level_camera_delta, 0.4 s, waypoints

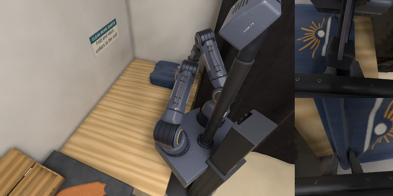R 336 889 1138, 8 86 51, -91 -14 38, 25. L 286 890 1017, 18 71 68, 91 14 -39, 25. Base. Camera 980, -3 74 67, 100 5 0

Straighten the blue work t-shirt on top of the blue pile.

R483425455499500496500 L483425454499500496500 B500500500
